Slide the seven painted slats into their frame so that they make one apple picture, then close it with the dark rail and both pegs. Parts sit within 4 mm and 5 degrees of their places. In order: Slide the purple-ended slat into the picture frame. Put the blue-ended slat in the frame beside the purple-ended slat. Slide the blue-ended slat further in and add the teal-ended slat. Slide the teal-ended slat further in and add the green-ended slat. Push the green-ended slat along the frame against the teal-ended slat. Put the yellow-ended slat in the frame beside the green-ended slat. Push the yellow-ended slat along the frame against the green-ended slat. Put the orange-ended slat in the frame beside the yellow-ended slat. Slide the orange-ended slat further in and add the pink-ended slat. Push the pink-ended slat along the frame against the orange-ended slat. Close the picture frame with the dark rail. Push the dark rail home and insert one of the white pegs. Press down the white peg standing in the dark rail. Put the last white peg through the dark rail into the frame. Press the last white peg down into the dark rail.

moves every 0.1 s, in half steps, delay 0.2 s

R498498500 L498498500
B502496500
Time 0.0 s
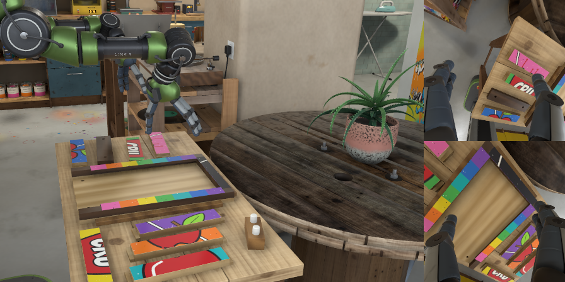C521 R474606535520597510593484466126t500425646i512574647m488574647e397539499 L430606641523597499564484425126t500575645i512426647m488426647e336544603

B506487499
B512474498
B517462496
B522452495
B525445495
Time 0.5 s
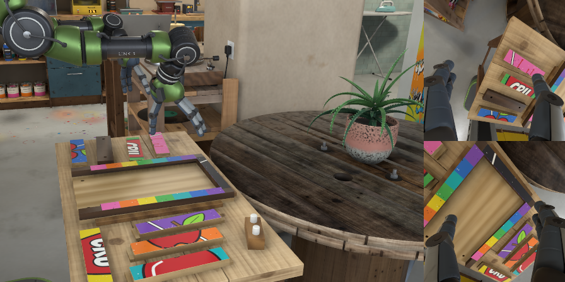C521 R478605531521597509593484466126t500425646i512574647m488574647e401539495 L435606637523597498564483425126t500575645i512426647m488426647e341543600

B526442495
B525443495
B523448495
L492498502 B520456496
B515466497
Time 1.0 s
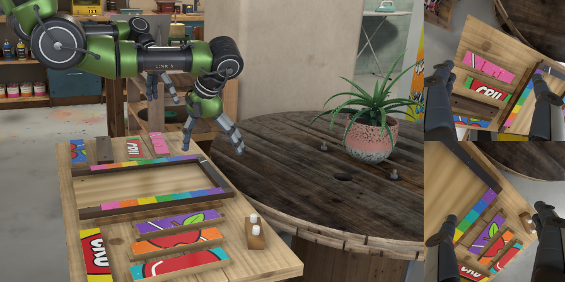C521 R503606505520598510592485464126t500425646i512574647m488574647e423539472 L462606611523597498563484424126t500575645i512426647m488426647e365543578

R494496504 B510478498
B504490499
hold
hold
hold
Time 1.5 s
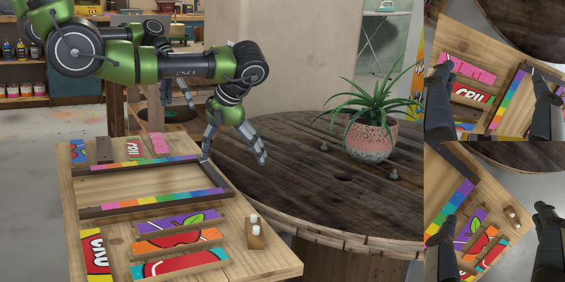C521 R513606493520598509592485463126t500425646i512574647m488574647e434539459 L473606600522597498562484423126t500575645i512426647m488426647e377544566

hold
hold
hold
hold
hold
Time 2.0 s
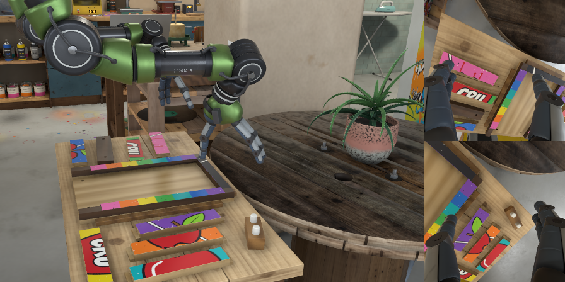C521 R513606494520598509592484463126t500425646i512574647m488574647e434539460 L472606601523597498562484423126t500575645i512426647m488426647e377543566

hold
hold
hold
hold
hold
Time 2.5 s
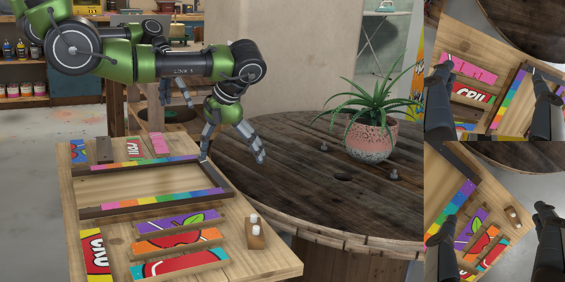C521 R513606494520598509592484463126t500425646i512574647m488574647e434539460 L472606601523597498562484423126t500575645i512426647m488426647e377544566

R498508498502494502500t500508500i500492500m500492500 L498508486508508494500t500491500i500509500m500509500
R498520500502486506500t500512500i500488500m500488500 L497516474516518488500t500488500i500512500m500512500
R500532502504476510500t500511500i500489500m500489500 L497530460530534479500t500489500i500511500m500511500
R502540504506466514500t500510499i500490499m500490499 L499534456539548473500t500489499i500511499m500511499
R504542504508454514500t500511500i500489500m500489500 L497536456551562469500t500489500i500511500m500511500
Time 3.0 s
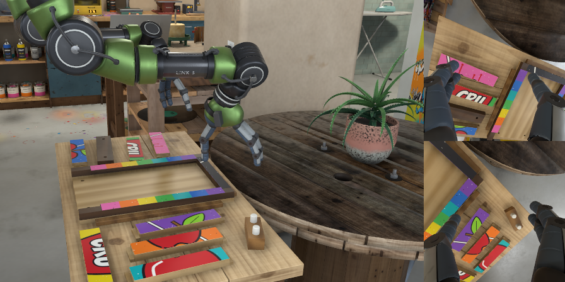C521 R513608494518598511593486467113t500434646i512564647m488564647e435538460 L472608599526597501557486419113t500566646i512436647m488436647e376544565

R502538504510444514500t500511500i500489500m500489500 L497530462559576469500t500489500i500511500m500511500
R498526502510434510500t500512500i500488500m500488500 L493522470563588471500t500488500i500512500m500512500
R494514502512426508500t500511500i500489500m500489500 L489514476566596477500t500488500i500512500m500512500
R490504502512420504500t500511500i500489500m500489500 L484508482566602483500t500489500i500512500m500512500
R488496500510416504500t500511500i500488500m500488500 L480504486564608489500t500488500i500512500m500512500
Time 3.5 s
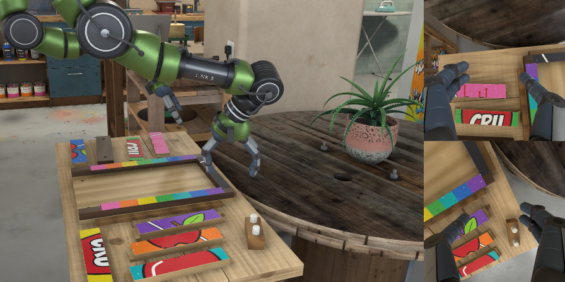C521 R513615495504598520600496500082t500450646i512549647m488549647e448531463 L472614592549585517514512402082t500550646i512451647m488451647e369546559

R484494498508414502500t500503500i500498500m500498500 L470502491560612497500t500496500i500503500m500503500
R484492498508412500500t500515498i500489499m500489499 L462502493556614505500t500484498i500512499m500512499
R480494494506410500500t500505500i500496500m500496500 L450502497552614511500t500499500i500501500m500501500
R474498491504408500500t500514497i500489498m500489498 L440504499546614519500t500485497i500512498m500512498
R468504487502406502500t500498500i500499500m500499500 L426504502541614525500t500503500i500499500m500499500
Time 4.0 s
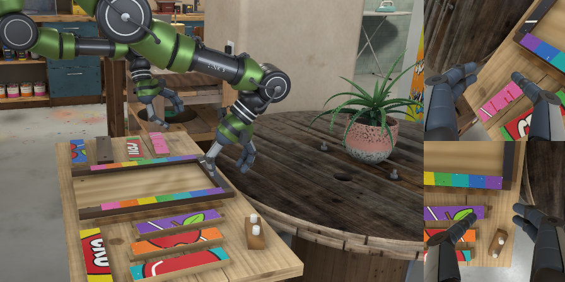C521 R511615495490596525584495554055t500464645i512536647m488536647e456524467 L468614589564576508449550430052t500534645i512465646m488465646e366546557

R460512481502404504500i500501500m500501500 L414506500537612531500
R449522475500402508500 L404506500533610535500i500496501m500496501
R441532467498400512500t500497501 L396508496529610539500t500503501
R429544457496398518500 L388508494525608541500
R421554450494400522500 L386510490521608544500
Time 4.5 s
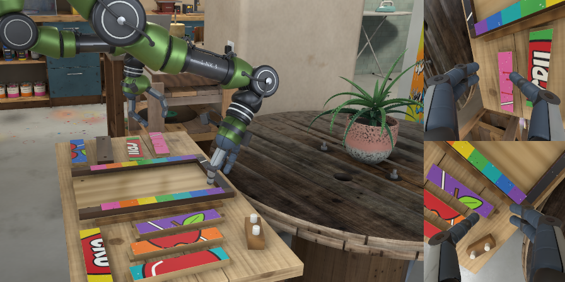C521 R504618492474595515535495594051t500465645i512534646m488534646e452526471 L452616589547587486412547501052t500535645i512466646m488466646e366546557

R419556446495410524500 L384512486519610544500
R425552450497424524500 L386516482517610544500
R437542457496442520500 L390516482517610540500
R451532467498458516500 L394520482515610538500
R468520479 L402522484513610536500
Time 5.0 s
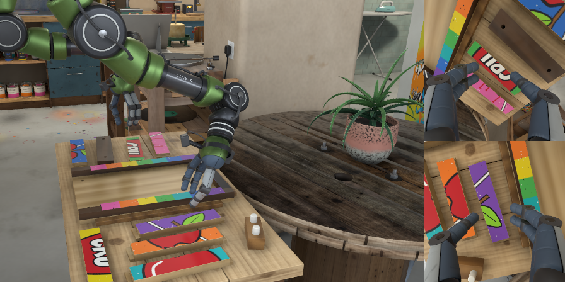C521 R489628482457590491474498597053t500464646i512534646m488534646e442533471 L429619587506598479429519568053t500535646i512466647m488466647e361547554

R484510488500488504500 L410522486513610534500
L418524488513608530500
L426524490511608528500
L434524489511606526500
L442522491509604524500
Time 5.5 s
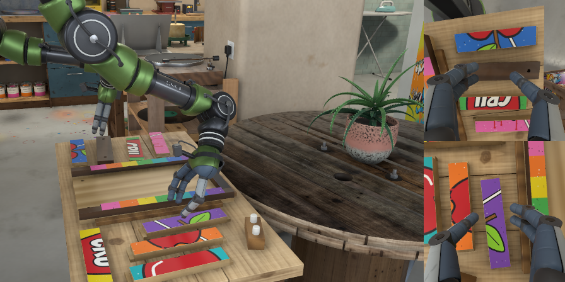C521 R484631478454587484461496592053t500464646i512534646m488534646e438535470 L410623584473596497493501600053t500535646i512466647m488466647e347546550

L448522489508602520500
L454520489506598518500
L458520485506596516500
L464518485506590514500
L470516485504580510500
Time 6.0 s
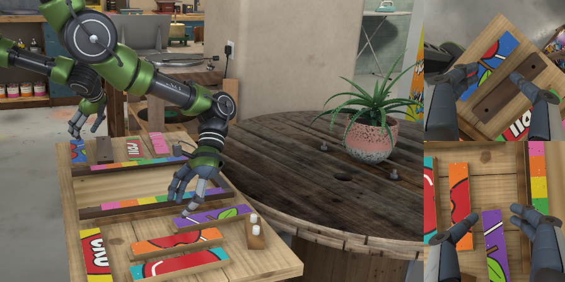C521 R484631478454587484461496592053t500464646i512534646m488534646e438535470 L399628583466590525559500581053t500535646i512466647m488466647e331543551

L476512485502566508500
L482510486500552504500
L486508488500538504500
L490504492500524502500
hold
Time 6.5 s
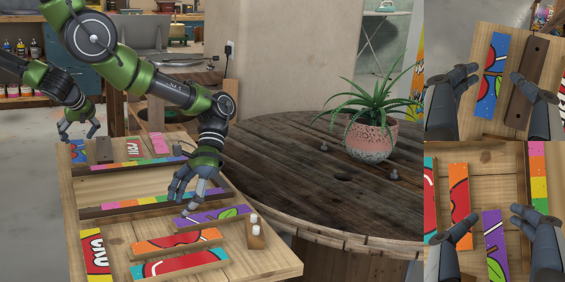C521 R484631479454587484461496592053t500464646i512534646m488534646e438535470 L395631581477588542590503543053t500535646i512466647m488466647e318538556

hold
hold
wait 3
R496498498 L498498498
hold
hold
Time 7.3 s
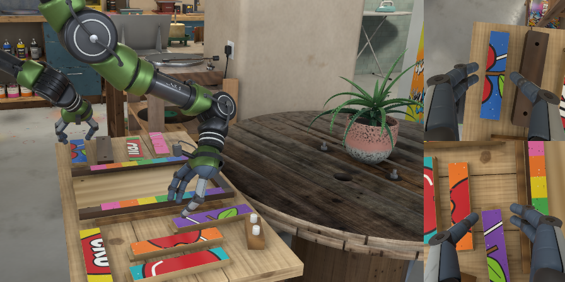C521 R484631479454587484461496592053t500464646i512534646m488534646e438535470 L394631580479587544593504536053t500535646i512466647m488466647e316537557

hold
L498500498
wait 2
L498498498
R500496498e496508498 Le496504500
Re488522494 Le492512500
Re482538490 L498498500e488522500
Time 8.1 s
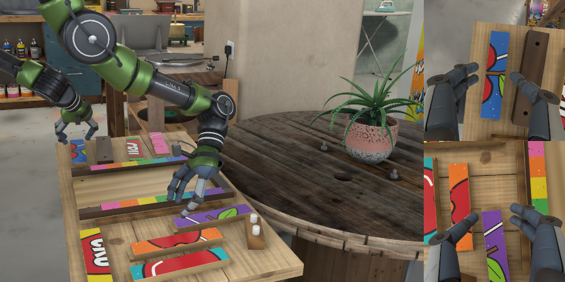C521 R484631478454587484461496592053t500464646i512534646m488534646e438535470 L394631580479587544593504536053t500535646i512466647m488466647e316537558

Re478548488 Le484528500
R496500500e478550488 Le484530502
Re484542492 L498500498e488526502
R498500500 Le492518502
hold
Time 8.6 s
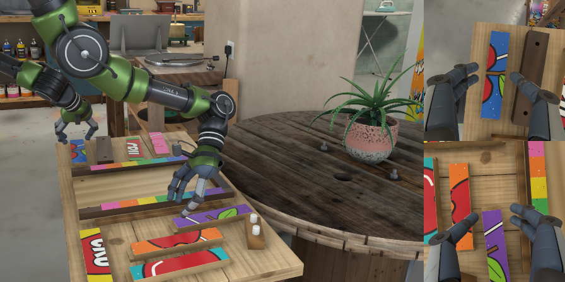C521 R484631478454588484461496592053t500464646i512534646m488534646e434542468 L394631580479587544593504536053t500535646i512466647m488466647e313540558

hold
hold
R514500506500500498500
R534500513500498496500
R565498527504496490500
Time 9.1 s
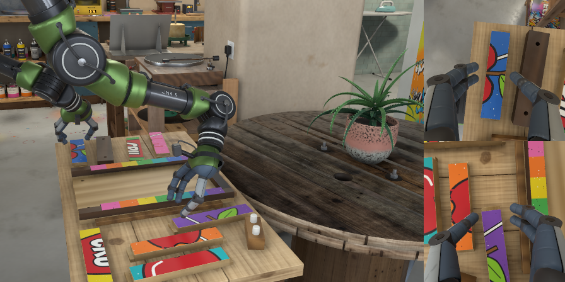C521 R484631478454587484461496592053t500464646i512534646m488534646e433546468 L394631580479587544593504536053t500535646i512466647m488466647e312542558

R583498534506496484500 L500500500
R585498534508496484500
R571498529506498486500
R544498517
R522498510
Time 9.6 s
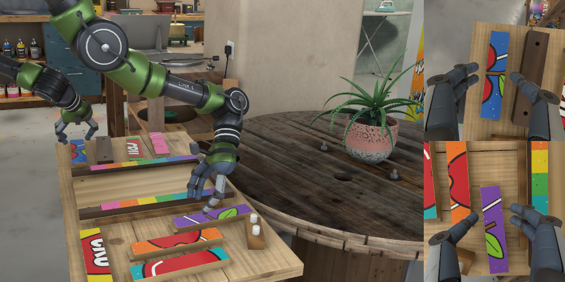C521 R497631484461591485459497591053t500464646i512534646m488534646e443539473 L394631580479587544593504536053t500535646i512466647m488466647e312542558

R506498502502498498500
hold
hold
hold
R500514498502500494500
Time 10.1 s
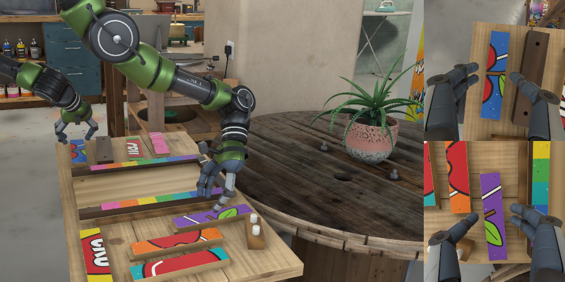C521 R502631486464592486458497591053t500464646i512534646m488534646e448536475 L394631580479587544593504536053t500535646i512466647m488466647e312542558

R500528498506500490500
R498540498508500486500
R498546498508498486500
R498542498508498486500
R498536498
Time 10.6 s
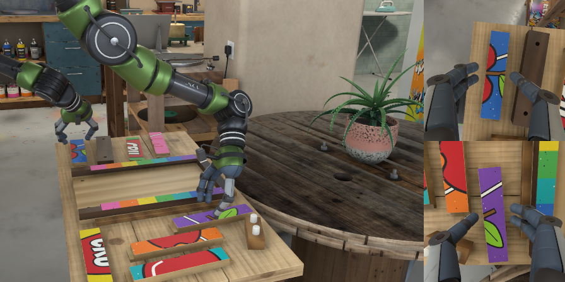C521 R502635486468594489457496590053t500464646i512534646m488534646e447537475 L394631580479587544593504536053t500535646i512466647m488466647e312542558

R498522498504500492500
R498512498502500496500
hold
hold
hold
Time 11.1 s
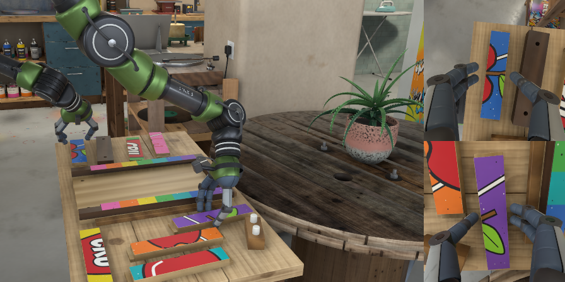C521 R502641485474596491456496590053t500464646i512534646m488534646e446537474 L394631580479587544593504536053t500535646i512466647m488466647e312542558

hold
R498502500
R498504500
R498506500
R498506498
R500508498
R498498498
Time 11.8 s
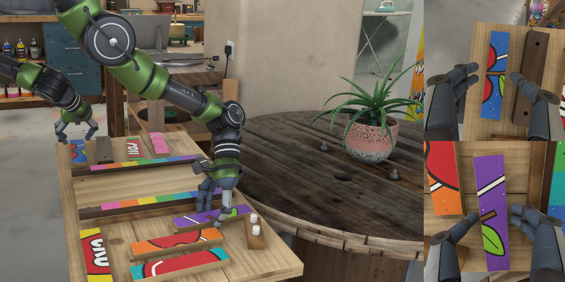C521 R502642485474596491456496590053t500464646i512534646m488534646e446537474 L394631580479587544593504536053t500535646i512466647m488466647e312542558

hold
Rm500500501
hold
hold
hold
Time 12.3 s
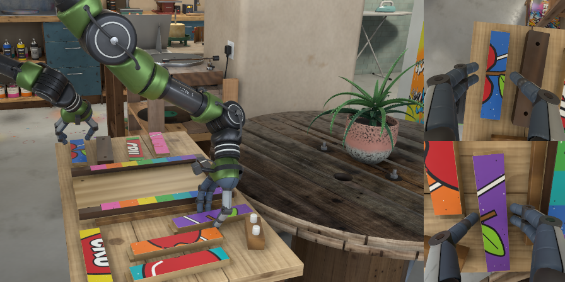C521 R502642485474596491456496590053t500464645i512534646m488534646e447536475 L394631580479587544593504536053t500535646i512466647m488466647e312542558

Rt500505500i500495500m500495500
Rt500510500i500490500
Rt500505500i500495500m500495500
Ri500495500m500495500
Rt500499500i500501500m500494500
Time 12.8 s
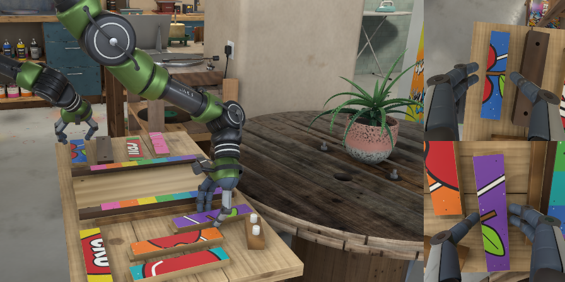C521 R502642485474596491456496590047t500468646i512531646m488533647e446537474 L394631580479587544593504536053t500535646i512466647m488466647e312542558

hold
Rt500502500i500499500m500499500
Rt500516495i500488497m500490497
Rt500529489i500478493m500480493
Rt500535484i500472490m500473490
R500494498t500533485
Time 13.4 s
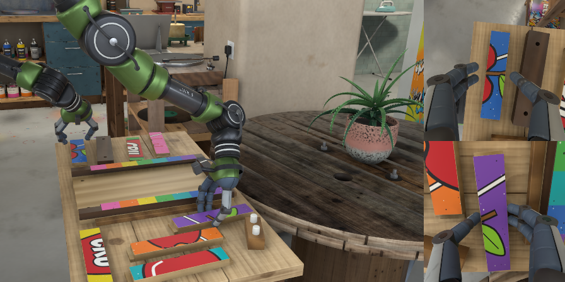C521 R502642486474596492456496590041t500470646i512529647m488529647e446537474 L394631580479587544593504536053t500535646i512466647m488466647e312542558

R500478498498506502500t500532486i500471490m500472490
R496458500496514506500
R484430500496530508500
R462414503498542510500
R420426508504552512500
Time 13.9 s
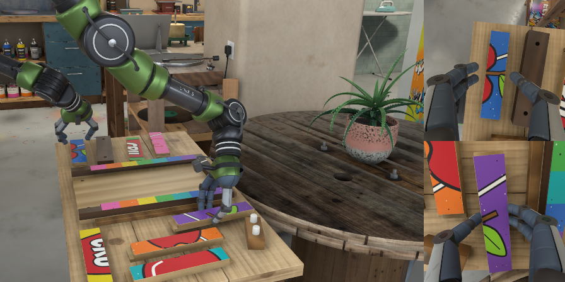C521 R502640485473596491459496591038t500473644i512528646m488528646e446537474 L394631580479587544593504536053t500535646i512466647m488466647e312542558

R378450513512558510500
R346474515520562506500
R330488516526566497500
R324494516530574493500
R322496516530580491500
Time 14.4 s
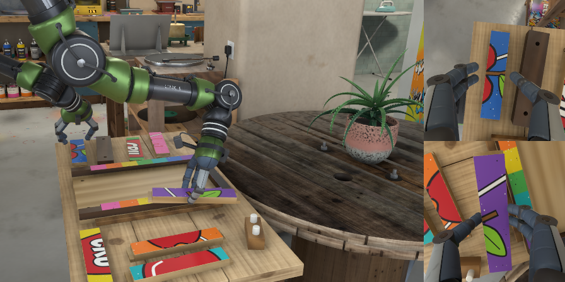C521 R487628488467594505491491599038t500473644i512528646m488528646e430547465 L394631580479587544593504536053t500535646i512466647m488466647e312542558

R322496518526588495500
R322496520522594502500
R324498522512594514500
R331498526507592524500
R347500539499580534500
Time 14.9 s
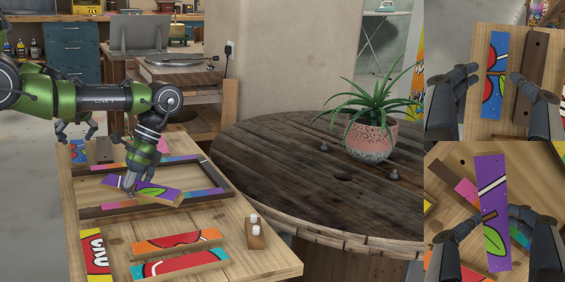C521 R453627492484592536542473587038t500473644i512528646m488528646e395554448 L394631580479587544593504536053t500535646i512466647m488466647e312542558

R369500553495570538500
R399502570493556536500
R426502580493546530500
R448504575493536524500
R463504563494528518500
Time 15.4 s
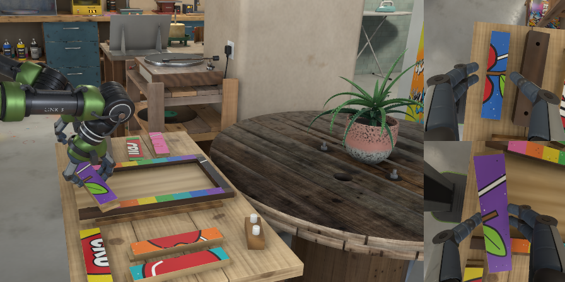C521 R425627501489590543584485553038t500473644i512528646m488528646e380551436 L393631580479587544593504536053t500535646i512466647m488466647e312542558

R479502542496518510500
hold
R494500508500504502500
R498500502
hold
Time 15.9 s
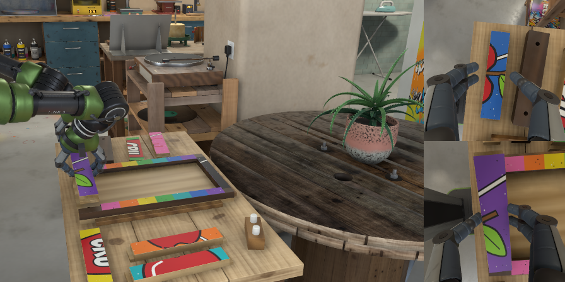C521 R418628512487590541593496537038t500473644i512528646m488528646e384552435 L394631580479587544593504536053t500535646i512466647m488466647e312542558

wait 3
R502500500
hold
R502500500
hold
Rt500531487i500471489
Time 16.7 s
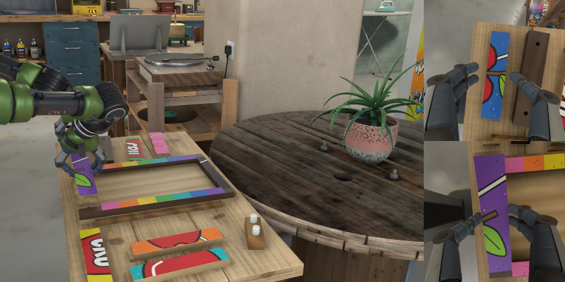C521 R418628512487590542593497536038t500473644i512528646m488528646e385552436 L394631580479587544593504536053t500535646i512466647m488466647e312542558

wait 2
R498508498498504496500 L500514502490502496500
R496518498498506492500 L500530504480504492500
R494530498496506492500 L498544506472504491500
R494534498494504494500 L500548504470504489500
R498532496494502496500 L500544502476504489500
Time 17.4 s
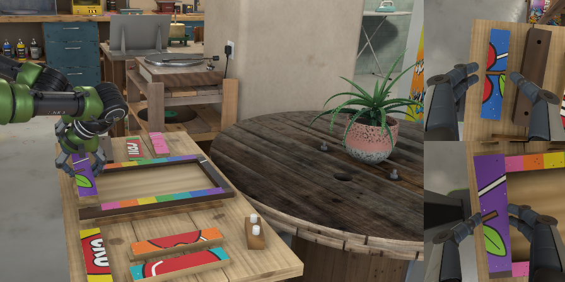C521 R418629512489590541594496535038t500473644i512528646m488528646e384552435 L394633580481589540593504535053t500535646i512466647m488466647e312542555

R502528494494500496500 L502538502482504490500
R502526494490500496500 L502526502488502492500
R502524500486500494500
R498524504484500492500
R498522506484500492500
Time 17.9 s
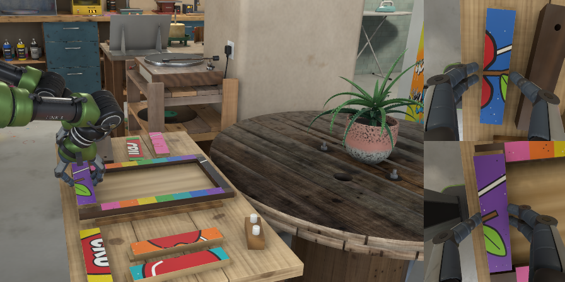C521 R418635511493592538594494534038t500473644i512528646m488528646e386552435 L394641580487596526595504532053t500535646i512466647m488466647e314542540

R496516504488500494500 L500500500500500500500
hold
hold
R500500500
hold
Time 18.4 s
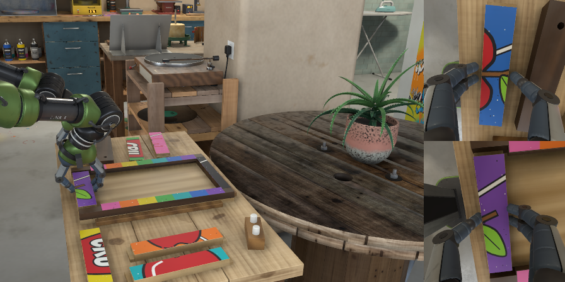C521 R417639512497596529594493534038t500473644i512528646m488528646e389553437 L394642580488596525595503532053t500535646i512466647m488466647e314542539

hold
Rt500516495i500485496m500485496 Lt500495500i500505500m500505500
Rt500499500i500499500m500499500
R500498500t500499500i500501500m500501500 Lt500495500i500505500m500505500
R500496500500500498500t500498500i500503500m500503500 Lt500495500i500505500m500505500
R496492500500496486500t500498500i500504500m500504500 Lt500495500i500505500m500505500
R492488500499486472500t500497500i500504500m500504500 Lt500499500i500501500m500502500
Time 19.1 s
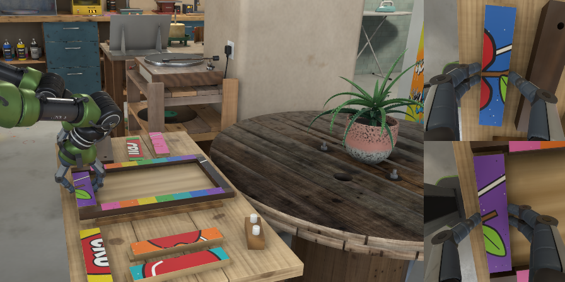C521 R417639512497596528594493534042t500471644i512529646m488529646e389553437 L394642580488596525595503532044t500531646i512470647m488470647e314542539

R484484498499466456500 Lt500487496i500510497m500510497
R480482496499442450500t500497500 Lt500474490i500520494m500520494
R478486490495418458500t500497501 Lt500465483i500528490m500527490
R480490486491400470500 Lt500467485
R482496482488388480500 Lt500467485i500528490m500528490
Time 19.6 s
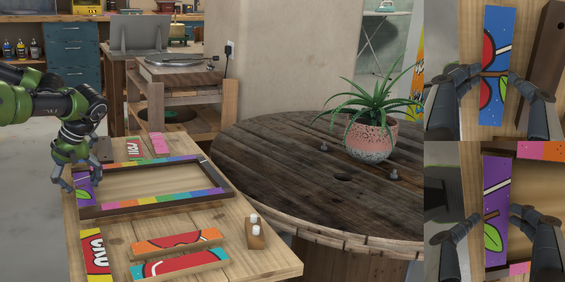C521 R416637512511595528585476547049t500468644i512534646m488534646e389552431 L394642580488596525595503532039t500528645i512472646m488472646e314542539

R482498482486384482500 Lt500468486i500529490
R480500480486384482500
R480502480486384480500
R480502480486384478500
R480506482482388478500
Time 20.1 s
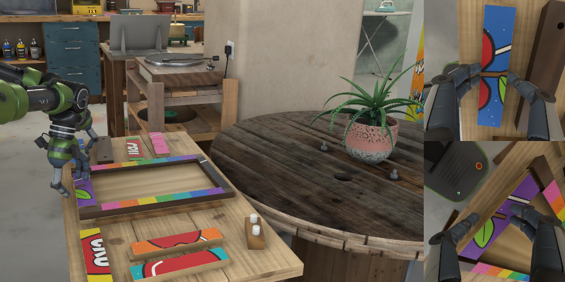C521 R412636509506595529527470592052t500465645i512534646m488534646e393552430 L394642580488596525595503532038t500527644i512472646m488472646e314542539

R486512490469410477500
R492516500457436475500
R506514508464464479500
R520508514476484487500
R540502519
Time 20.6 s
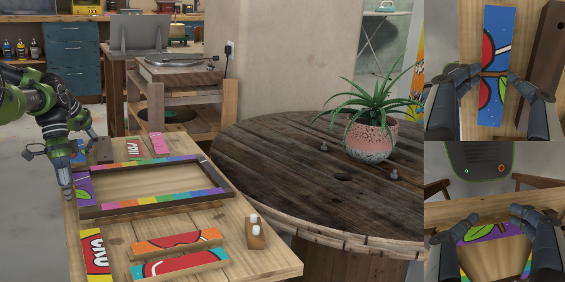C521 R409638506504599516458487590052t500465645i512534646m488534646e397552432 L394642580488596525595503532038t500527644i512472646m488472646e314542539

R556500523
R569500525
R575500526 L500496498
R569500525 L500482500504498502500
R558496521 L500464498508498504500
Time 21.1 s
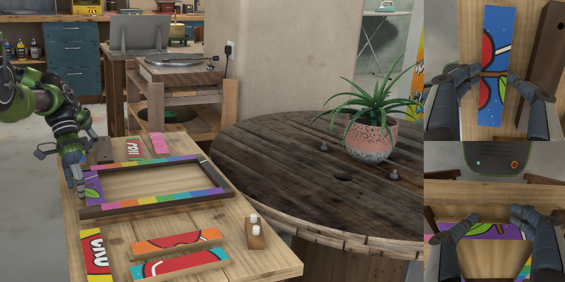C521 R416639510508599506451499587052t500465645i512534646m488534646e397554441 L394642580488596525595503532038t500527644i512472646m488472646e314542539

R534482513 L504436488512500508500
R516464502 L509418472514506510500
R514448482498500502500 L521424440510512510500
R523440458496502508500 L530444407502518510500
R549452429492504514500 L541470377498520508500
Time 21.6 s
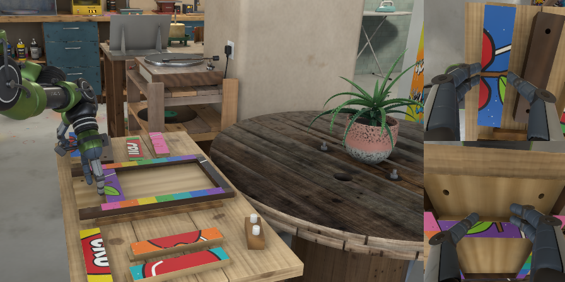C521 R427637513508599506451499587052t500465645i512534646m488534646e397554445 L395634579485594530594505532038t500527644i512472646m488472646e310541546

R574472406490506518500 L547486359498518508500
R592490390488506522500 L551496349502514506500
R600500382489506524500 L551498343504508504500
R603502378489506524500 L551500343508502500500
R603504376487506524500 L547500347510496498500
